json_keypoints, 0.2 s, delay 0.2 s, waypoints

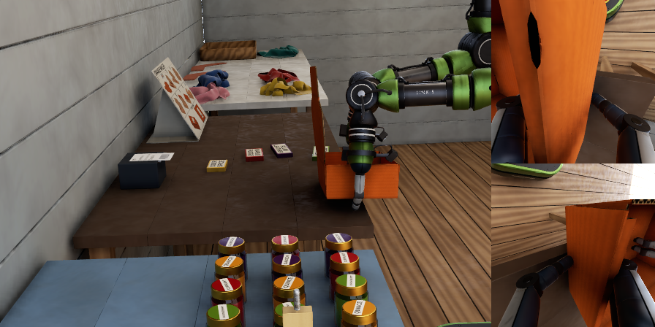R 453 -87 805, 15 58 -80, -10 82 57, 6, tips 0 -8 143, 12 16 144, -12 15 145. L 477 145 817, 8 -31 -95, 3 95 -31, 50, tips 0 34 146, 12 -34 147, -12 -33 147. Base. Camera 656 1639 1326, 5 -96 -27, -100 -4 -5
{"right": {"points": [435.3, -156.0, 901.5, 454.7, -97.5, 797.7, 452.1, -76.4, 812.3], "thumb": [0.0, -7.5, 143.2], "index": [11.5, 16.0, 144.3], "middle": [-11.5, 14.5, 145.3]}, "left": {"points": [467.8, 183.0, 930.2, 478.2, 178.7, 805.7, 476.2, 111.9, 827.7], "thumb": [0.0, 34.0, 145.7], "index": [11.5, -33.5, 146.9], "middle": [-11.5, -33.3, 146.6]}, "base": [0.0, 0.0, 0.000]}

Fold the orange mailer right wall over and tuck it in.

{"right": {"points": [433.3, -129.8, 913.4, 455.4, -93.9, 800.6, 454.0, -75.4, 808.0], "thumb": [0.0, 8.0, 135.5], "index": [11.5, 3.9, 140.8], "middle": [-11.5, -2.8, 137.5]}, "left": {"points": [468.0, 182.7, 929.4, 478.6, 178.7, 805.0, 476.7, 112.6, 826.4], "thumb": [0.0, 33.7, 145.6], "index": [11.5, -32.0, 147.1], "middle": [-11.5, -32.3, 146.9]}, "base": [-0.5, 0.5, 0.000]}
